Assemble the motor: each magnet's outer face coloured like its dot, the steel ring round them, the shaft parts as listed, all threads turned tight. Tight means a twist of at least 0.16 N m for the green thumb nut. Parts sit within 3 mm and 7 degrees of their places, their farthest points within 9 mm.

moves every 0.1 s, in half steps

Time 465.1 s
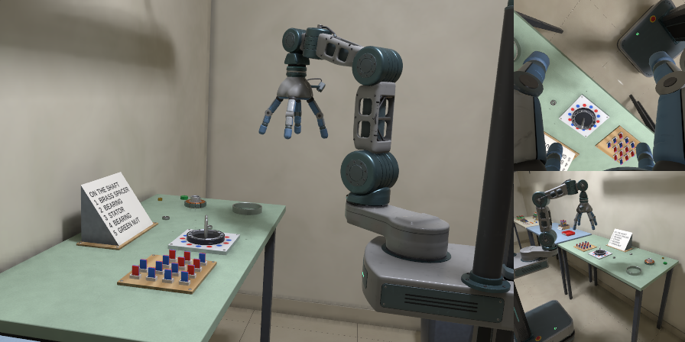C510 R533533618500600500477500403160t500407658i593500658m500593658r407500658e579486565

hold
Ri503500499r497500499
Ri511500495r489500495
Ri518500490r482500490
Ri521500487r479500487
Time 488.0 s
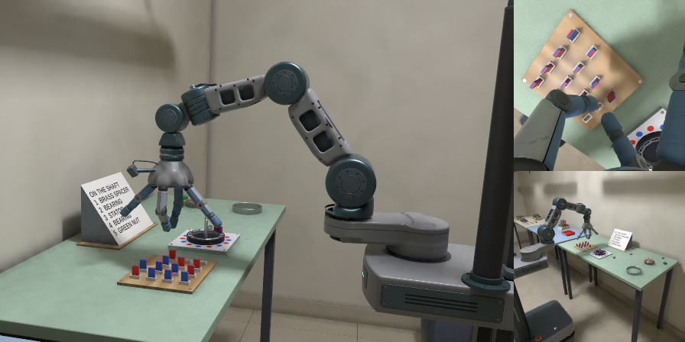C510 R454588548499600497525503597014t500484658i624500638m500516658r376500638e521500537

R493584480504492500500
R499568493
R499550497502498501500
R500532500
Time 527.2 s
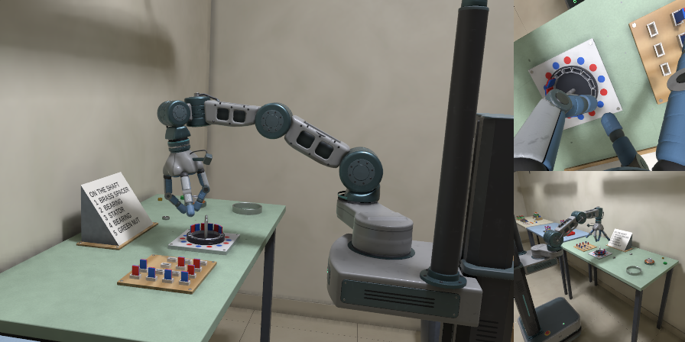C510 R461586585517598504404518480015t500483658i624500639m500517658r376500638e518524585

R501500444498462506500
R503500445498462506500
R502500447497462503500
R502500447497462503500
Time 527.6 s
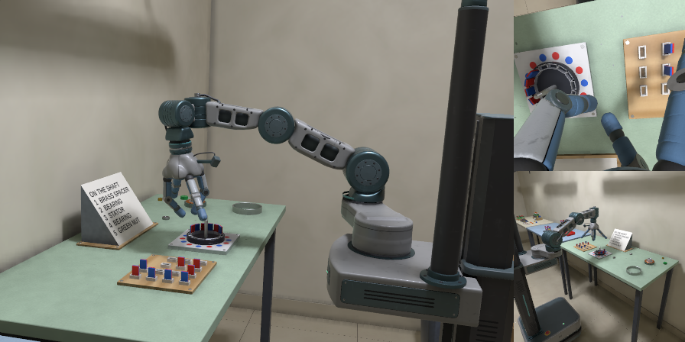C510 R462586575512599507411514457015t500483658i624500639m500517658r376500638e519526580

R500502446496462505500
R502502447496462505500
R502500447496462505500
R500504446496464505500
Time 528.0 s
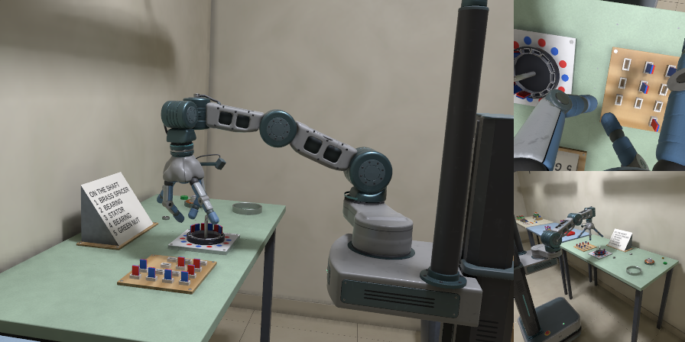C510 R462586564507599507426510434015t500483658i624500639m500517658r376500638e519528575

R500508446494464504500
R502512449495462502500
R503518451495462502500
R502526453495462502500
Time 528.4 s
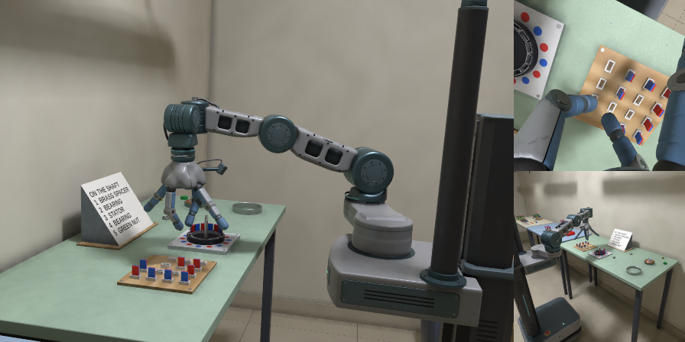C510 R462589551502600505449505414015t500483658i624500639m500517658r376500638e518532571

R501532460495462502500
R499544465493462501500e512546486
R501554472493466501500
R502558484495476502500
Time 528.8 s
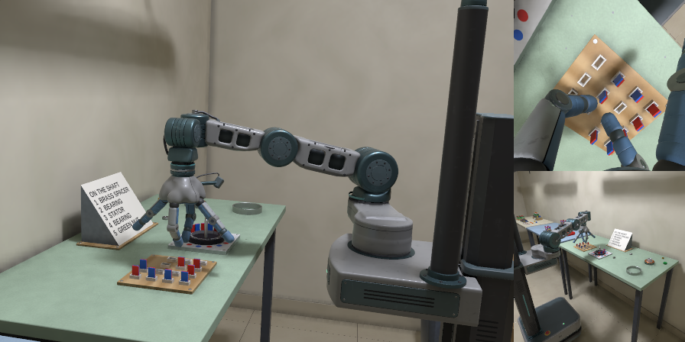C510 R463596544501600502472502404015t500483658i624500639m500517658r376500638e519541568

R499558491497488501500
R499546497500496500500
R502528501e510530497
R502514501
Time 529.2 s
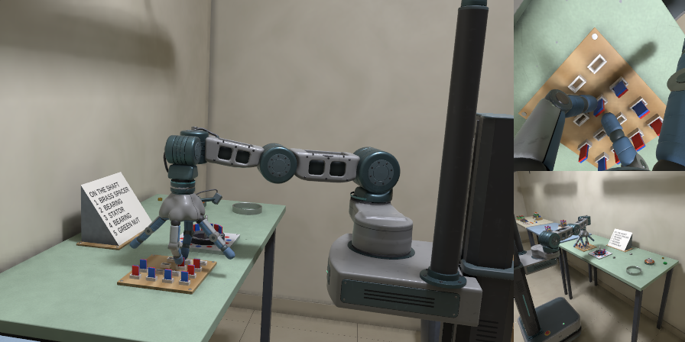C510 R463607542500600500480500402015t500483658i624500639m500517658r376500638e520551567

hold
hold
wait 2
Rt500506500m500495500
hold
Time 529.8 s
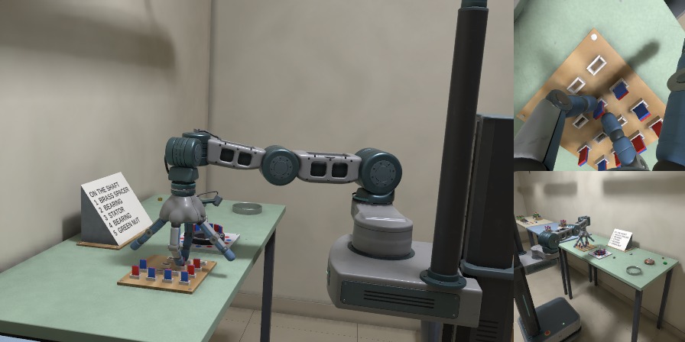C510 R463608542500600500480500402013t500484658i624500638m500516658r376500638e520551567

Rt500506500m500495500
Rt500506500m500494500
Rt500506500m500494500
Rt500503498m500495497r501500500
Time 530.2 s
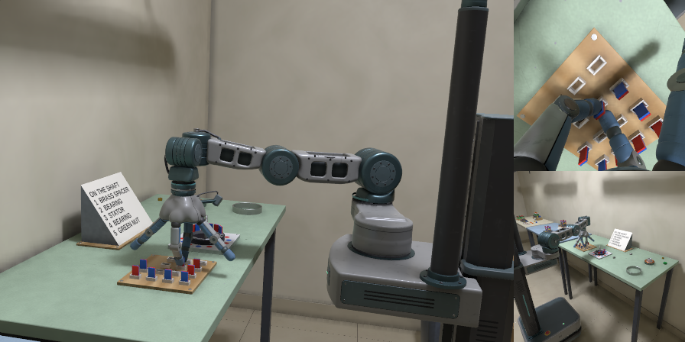C510 R463607542500600500480500402002t500490659i624500639m500512659r376500638e520551567

Rt500505496i497500503m500491494r504500503
Ri493500506r507500506
R500494500t500508496i493500506m500489495r507500505
R500484500i493500505m500490496r507500505
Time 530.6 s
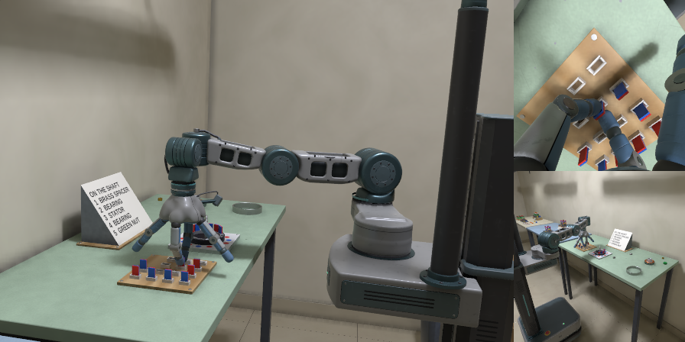C510 R463607542500600500480500402002t500491658i618500643m500511658r382500643e520551567

R498470504500502500500i493500505r507500505
R499458513500506500500t500507497i493500505r506500504
R498456527503516499500i493500505r505500504
R497466540504528500500i493500505r505500503
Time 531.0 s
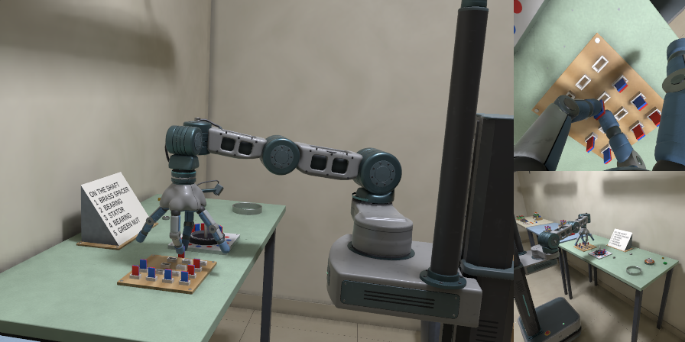C510 R463600545500600501474501403001t500491658i610500649m500511659r389500648e521544569

R496478548505534498500i495500503m500489494r505500503
R497484555505538498500i498500501r506500504
R497490555505538498500
R498494553506538496500i499500501r504500502
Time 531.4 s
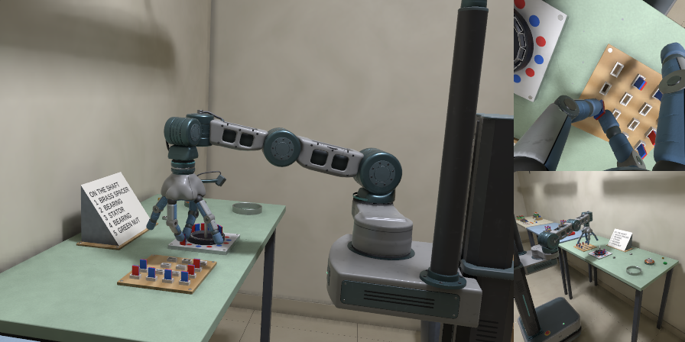C510 R462596555502600504453504412001t500491658i606500652m500511658r395500652e522540573

R495496554506538496500
R495498554506538496500
R497500555505538498500i502500498
R497500555503538497500
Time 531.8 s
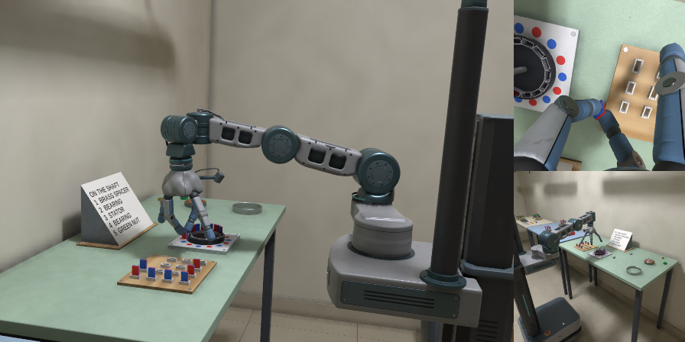C510 R461596566506600507431509428001t500491658i605500653m500511658r398500653e521539577

R497500555504538495500
R497500555504538495500i497500502
R496500552504538495500
R495498554504538495500
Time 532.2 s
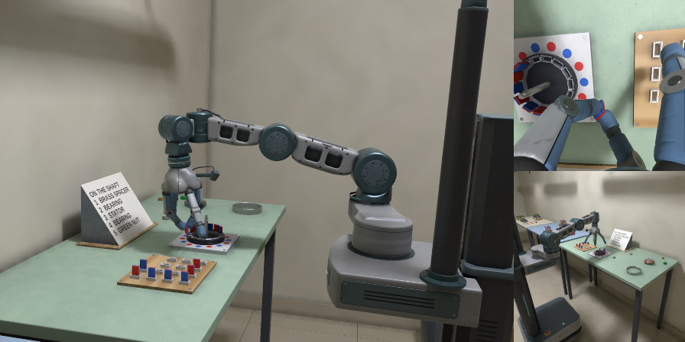C510 R460596578512599507414513451001t500491658i605500652m500511658r398500653e520537582

R495500554504538495500
R497500555502538494500i500500499
R497502555502538494500
R495504559502538494500i499500500
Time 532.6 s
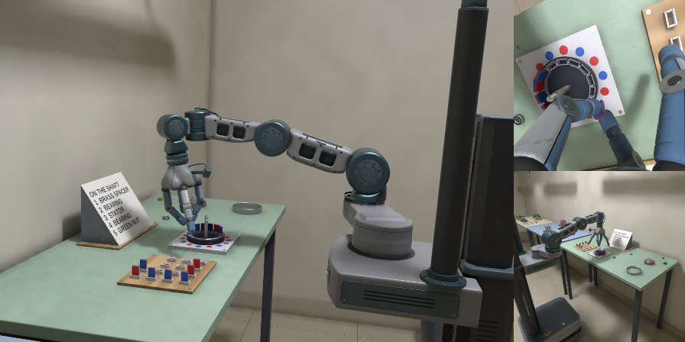C510 R460596589517598504404518477001t500491658i603500653m500511658r398500653e517536587

R495506554502532496500
R497510549501522498500
R499516534501512498500
R499520517
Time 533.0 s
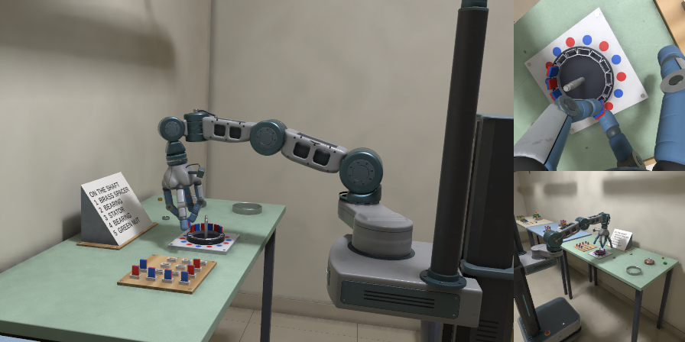C510 R459598600521598501402521497001t500491658i602500653m500511658r398500653e515536592

R498518504
R500510500
hold
hold
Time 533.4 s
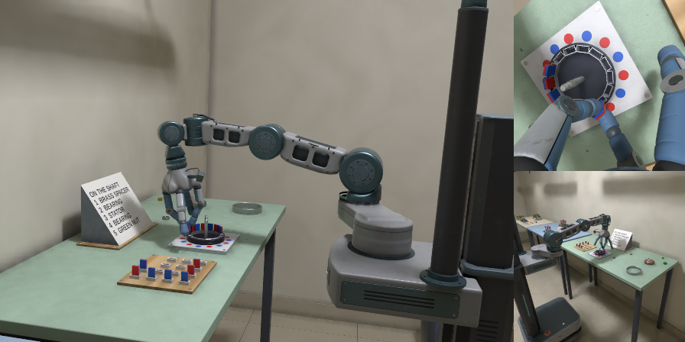C510 R459601601521598501402521498001t500491658i602500653m500511658r398500653e514539592

hold
R500508500
R500516500
R500516500
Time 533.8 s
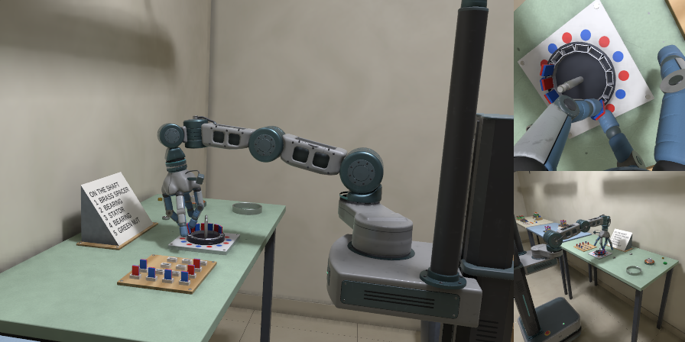C510 R459603601521598501402521498001t500491658i602500653m500511658r398500653e514541592

R500514500501500498500
R502510501500500496500
R504508500499500491500
R504506500499500491500
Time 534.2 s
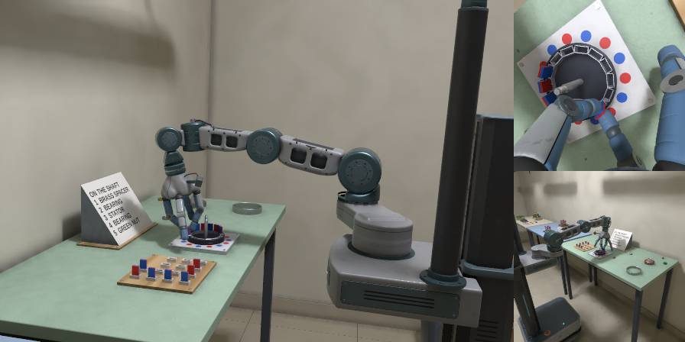C510 R459605601524597501403524497001t500491658i602500653m500511658r398500653e513542592

R504506502500500494500
hold
R502502501501500498500
R502502501
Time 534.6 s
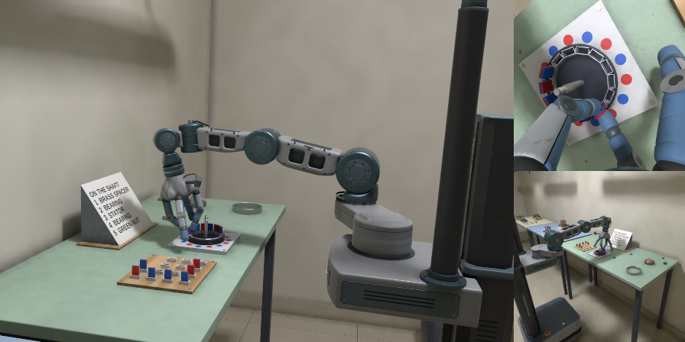C510 R459605601527596501404527497001t500491659i602500653m500511658r398500653e512542592

hold
hold
Rt500504498m500495497
Rt500501500m500499500
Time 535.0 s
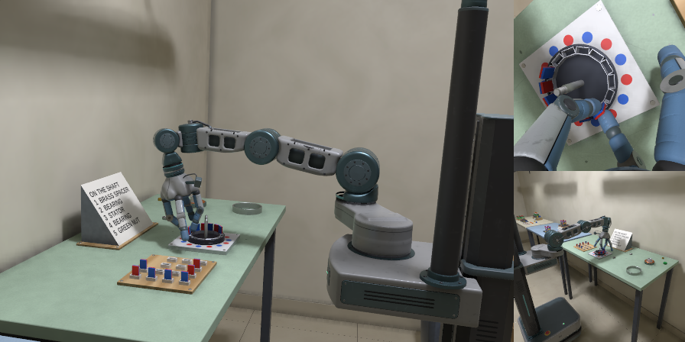C510 R460605601527596501404527497002t500490659i602500653m500511658r398500653e512542592

Rt500498500m500502500
Rt500496500m500504500
Rt500492499i506500497m500507499r494500497
Rt500494499i513500492r486500492
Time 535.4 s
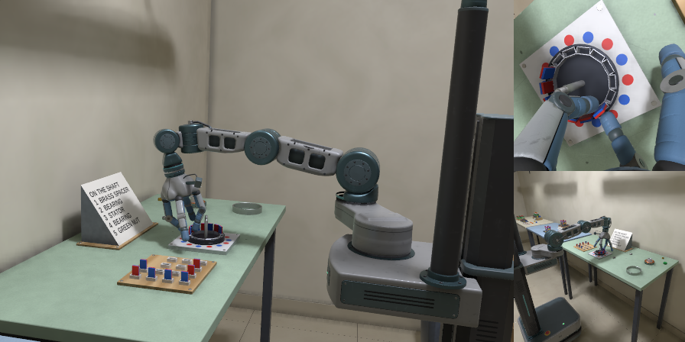C510 R460605601528596501404528498013t500484658i605500652m500516658r395500652e512543592

Rt500497499i516500489m500502500r484500490
Rt500500499i514500490r487500490
Ri510500492r491500492
Rt500501500m500499500r494500495
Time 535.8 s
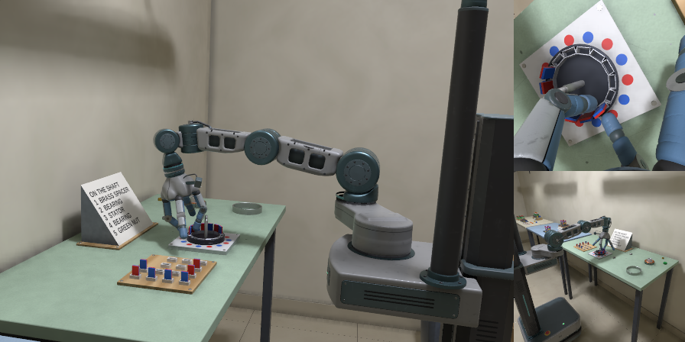C510 R460605601527596501404527498015t500483657i621500641m500517658r380500642e512543592

R500492500r496500497
R500480500i501500499
R498472495i501500499
R495474485500498500500
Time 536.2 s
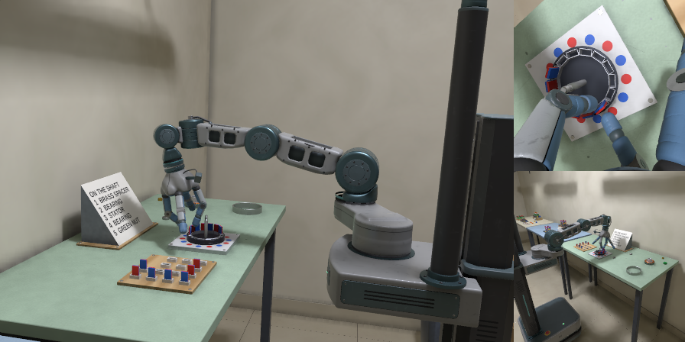C510 R460602601527596501404527498014t500484658i623500639m500517658r376500638e512539591

R491482468499490502500
R486488449500478504500
R484492439500470506500
R482496439500464506500
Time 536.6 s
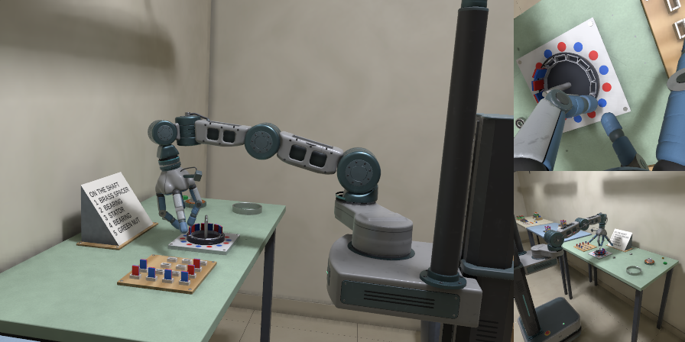C510 R457599590524597505405524481014t500484658i624500639m500517658r376500638e511538586

R483498441497462507500
R483500441497462507500
R485500442497464507500
R485500442495464507500
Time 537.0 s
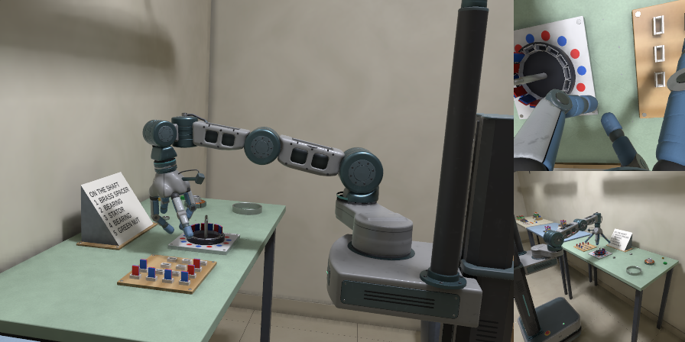C510 R453599578516598509412519456014t500484658i624500639m500517658r376500638e510541580

R484500444495462507500
R482500443495462507500
R483500441495462507500
R483500441493462506500
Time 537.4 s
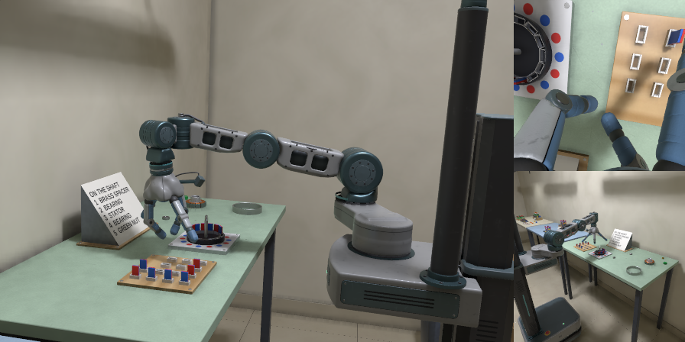C510 R450599566509599509428513432014t500484658i624500639m500517658r376500638e509542575

R484500444494462504500
R484500444494462504500
R482500443494462504500
R484500444493464506500
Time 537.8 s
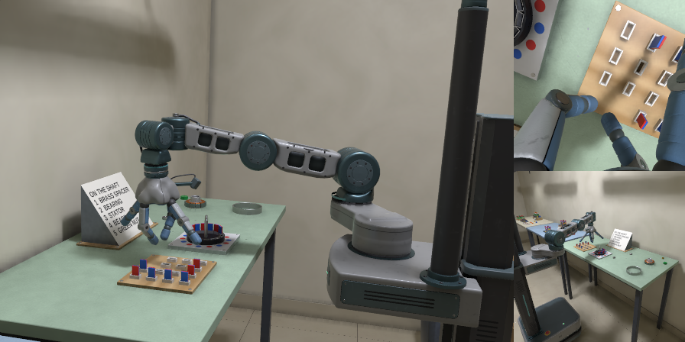C510 R446599554504600507449508414014t500484658i624500639m500517658r376500638e506543570

R482502443492464503500
R482504443492462503500
R482508443492464503500
R483514441492470503500
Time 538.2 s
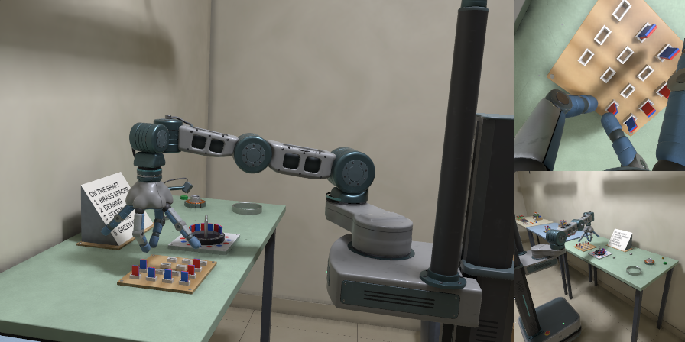C510 R443600541500600502473502404014t500484658i624500639m500517658r376500638e503544565

R486520451495478502500
R491528470
R497530490500496500500
R501528498
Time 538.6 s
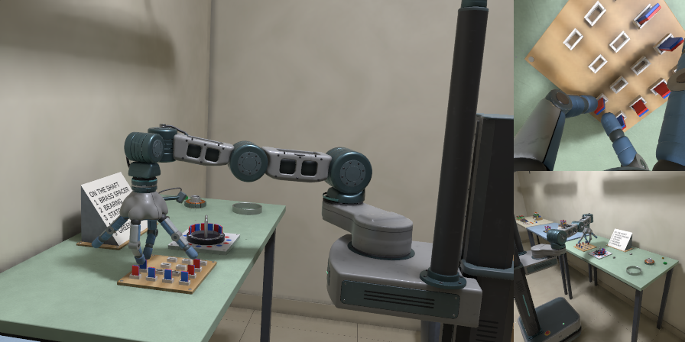C510 R441606536500600500480500402014t500484658i624500639m500517658r376500638e500549562

R501520498
R500510500
hold
hold
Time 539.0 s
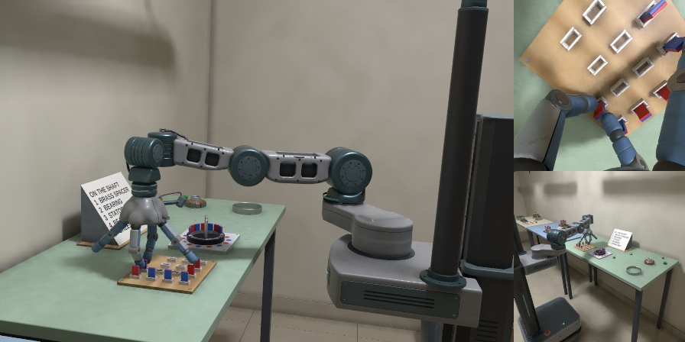C510 R441608536500600500480500402014t500484658i624500639m500517658r376500638e500552561

hold
Rt500505500m500495500
hold
Rt500505500m500494500
Rt500505500m500494500
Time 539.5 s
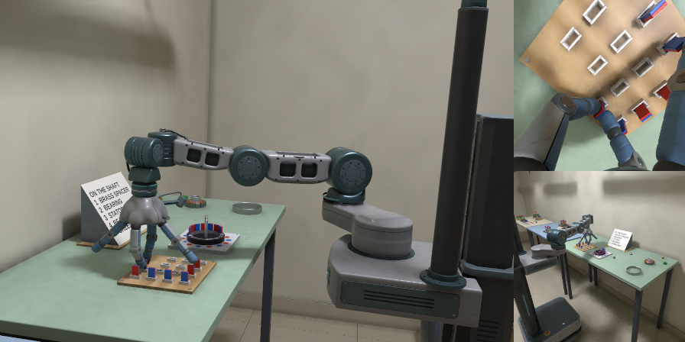C510 R441608536500600500480500402005t500488658i624500639m500512658r376500638e500552561

Rt500505500m500496500
Rt500503498m500495497
Rt500505496i497500503m500491494r504500503
Ri493500506r507500506
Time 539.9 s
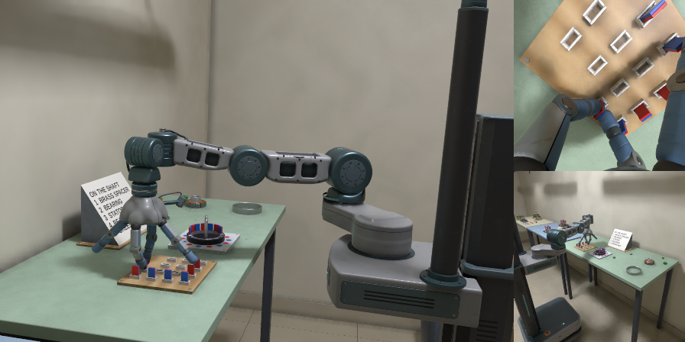C510 R441608536500600500480500402002t500490657i622500640m500511658r378500640e500552561

R500498500t500506497i493500506m500490495r507500506
R500490500i493500506r507500505
R500478500i493500505r507500505
R502466505500502500500r507500505
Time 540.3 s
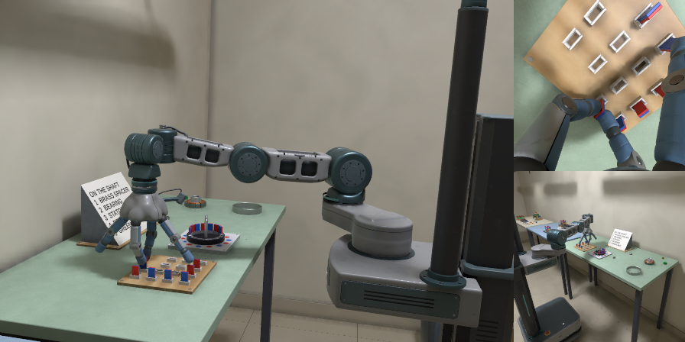C510 R441605536500600500480500402002t500490657i613500647m500511658r387500647e500550561

R505458513500506500500i496500503r507500505
R512460535503514499500i494500504r507500505
R517466554505524498500
R522476567508532497500i498500501r502500501
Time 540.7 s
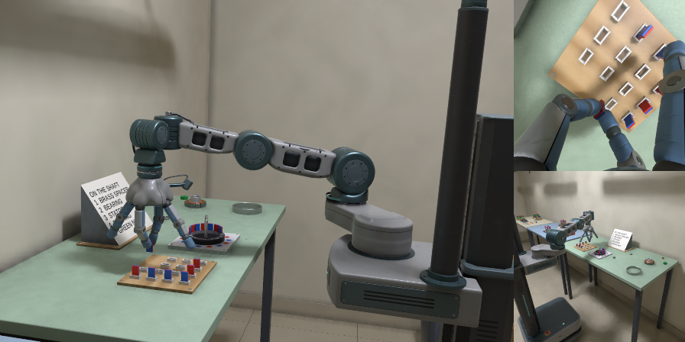C510 R443598542500600502471502404002t500490657i608500651m500511658r394500652e503542565

R525484571508534497500i498500501r499500499
R525492575508536497500
R525498577509536495500i497500502r501500501
R525500577507536494500
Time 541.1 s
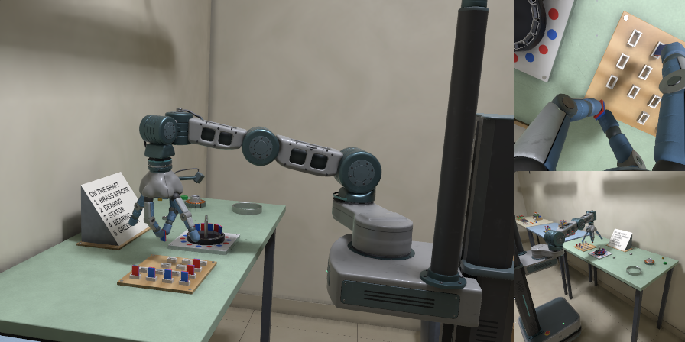C510 R449596560505600508445509417002t500490657i606500652m500511658r394500652e508540572

R525500575507534494500
R527500576507534494500r498500499
R525500575507536494500
R523500576507536494500i501500499r496500497
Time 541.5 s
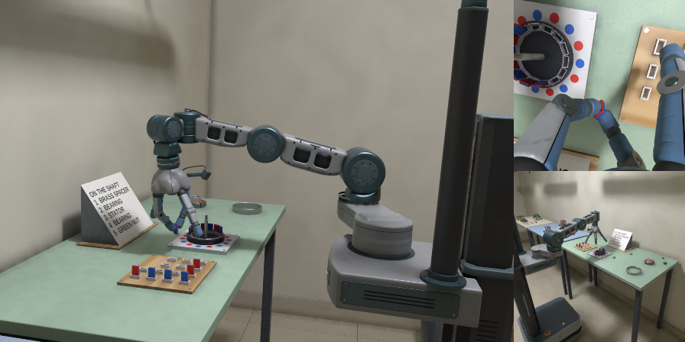C510 R454596574510599510428514432002t500490657i605500653m500511658r393500652e512539579

R523502576505534493500r495500497
R525504575505532493500r497500498
R525506571505528493500i498500501r501500500
R519510555503520497500i497500501r500500499
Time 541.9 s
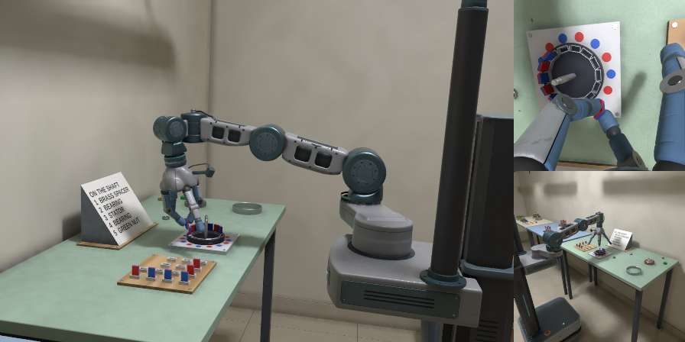C510 R459596590517598510415520451002t500490657i605500652m500511658r390500649e514539586

R512514539501510498500r501500500
R507518520r505500503
R502520505r507500504
R501514498
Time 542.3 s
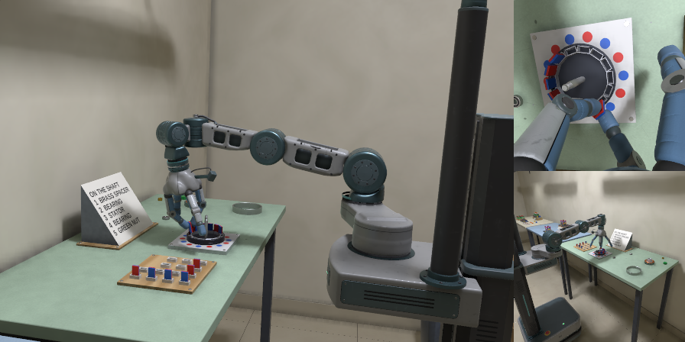C510 R460600595519598509413521455002t500490657i602500653m500511658r394500652e515542589

hold
R500500500
hold
hold
R500508500
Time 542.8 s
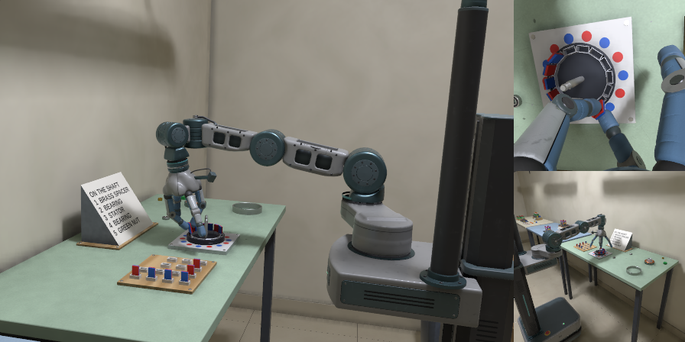C510 R460601595519598510413521455002t500490657i602500653m500511658r397500653e515543589

R499516502
R497516501
R498512499501500498500
R503510499504500495500
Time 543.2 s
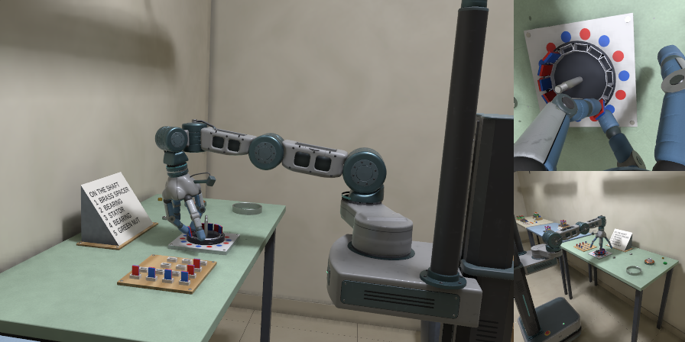C510 R460604595520598510413522455002t500490657i602500653m500511658r397500653e514545589

R504508502505500493500
R504506502503500493500
R504506502503500493500e496510494
hold
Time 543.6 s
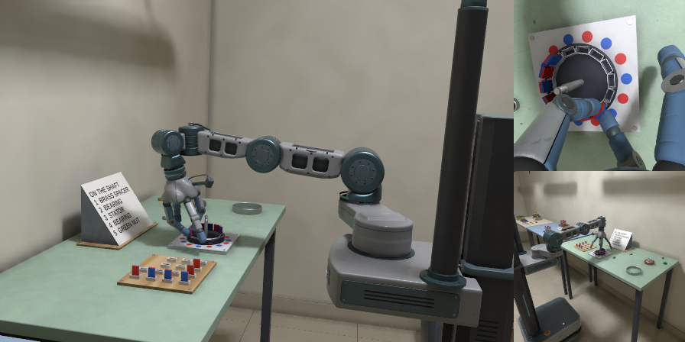C510 R461605595524596513415527456002t500490658i602500653m500510658r397500653e513547588

R502500501
hold
hold
hold
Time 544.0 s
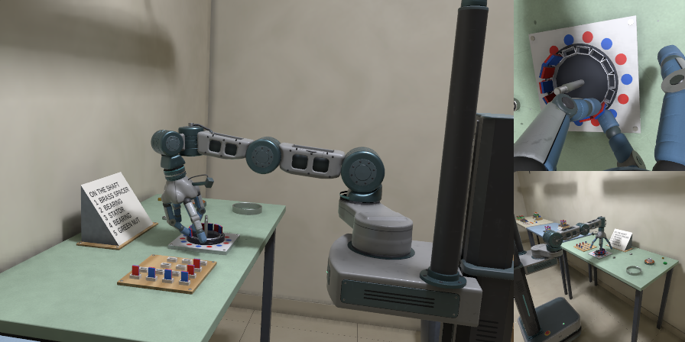C510 R461605596524596513415528456002t500490658i602500653m500510658r397500653e513548588

R502500501t500503499m500495498
Rt500501500m500500499
Rt500498500m500502500
Rt500496499m500504500
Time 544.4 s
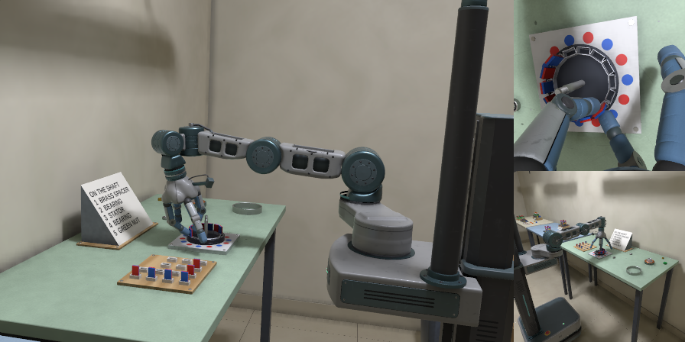C510 R461605596524596513415528456006t500488658i602500653m500512658r397500653e513548588

Rt500494499i506500497m500506500r494500497
Ri512500493r488500492
Rt500498500i513500491m500502500r486500490
Ri513500491r487500490
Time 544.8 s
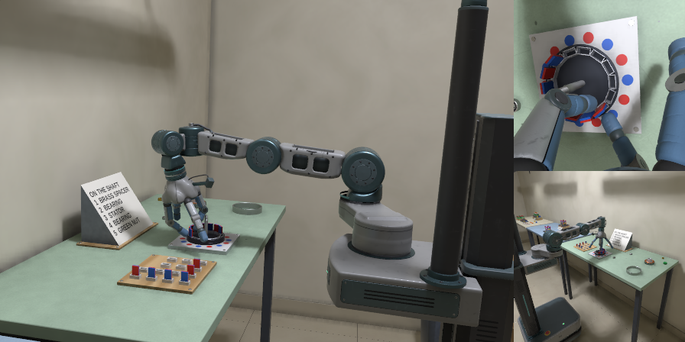C510 R461605596524596513415528456015t500483657i614500646m500517658r385500645e513548588

R500492500i510500493r490500493
R500480500i507500494r493500495
R500472494i504500496
R502476484500498500500
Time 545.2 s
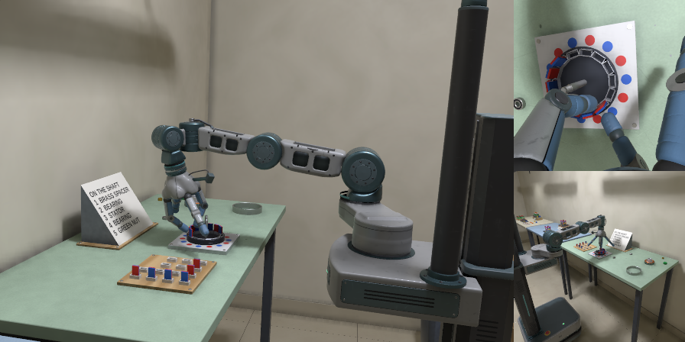C510 R461602595524596513415528456015t500483657i622500640m500517658r377500639e513545588

R507482468499492502500
R512488449496480505500i501500499
R514490434494470508500
R515494426494466508500
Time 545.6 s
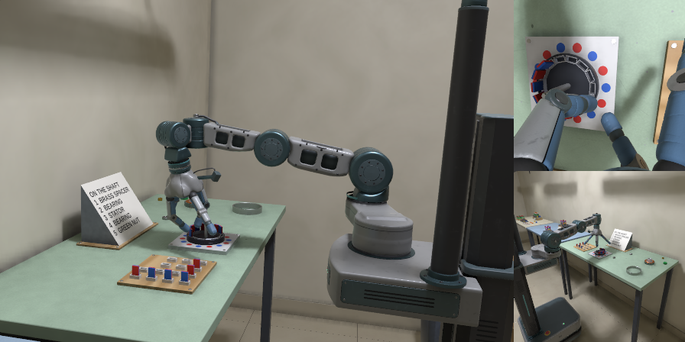C510 R463599586519597514420524445015t500483657i624500638m500517658r376500638e517542583

R515498426493464508500
R516500429491464507500
R515500431491464507500
R514500428491464507500
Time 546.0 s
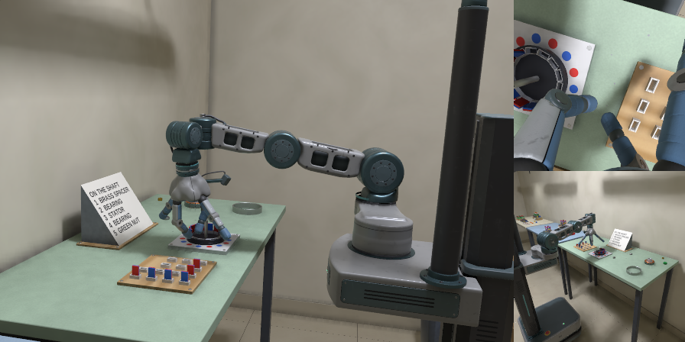C510 R466599571510599513436516425015t500483657i624500638m500517658r376500638e523542577

R514500428489464506500
R515502431490464504500
R515502431490464504500
R514504430488464504500
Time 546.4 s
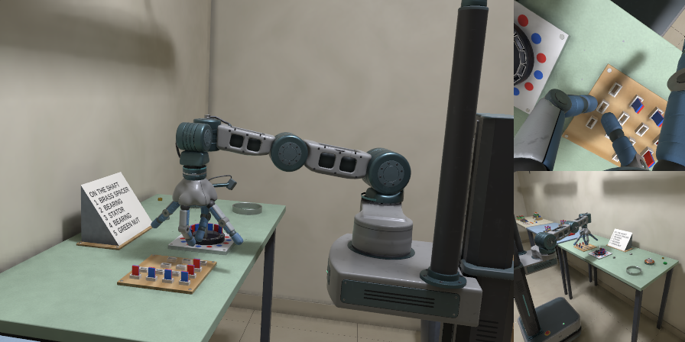C510 R470599554502600507461507408015t500483657i624500638m500517658r376500638e526543571

R514508430488466504500
R514514434490470503500
R510522448493478501500e514520477
R506530470496488500500
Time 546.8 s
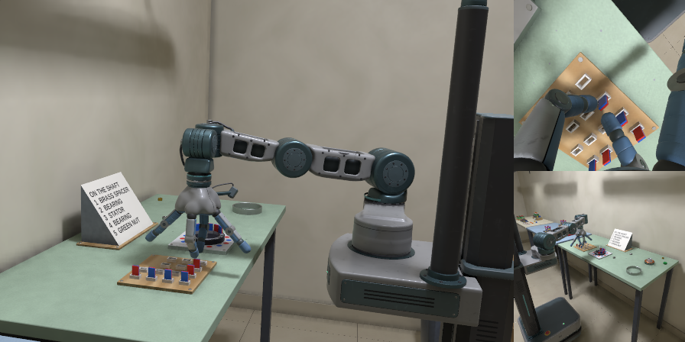C510 R472602541500600501479501402015t500483657i624500638m500517658r376500638e528546566

R503530488
R500528496
R500520500
hold
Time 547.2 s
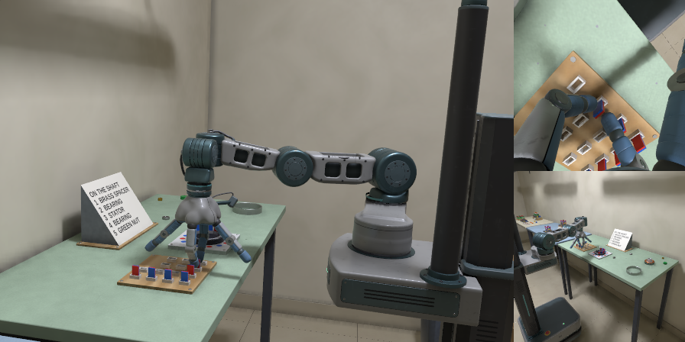C510 R473608540500600500480500402015t500483657i624500638m500517658r376500638e529551566

hold
R500500500
hold
Rt500505500m500494500
hold
Rt500505500m500494500
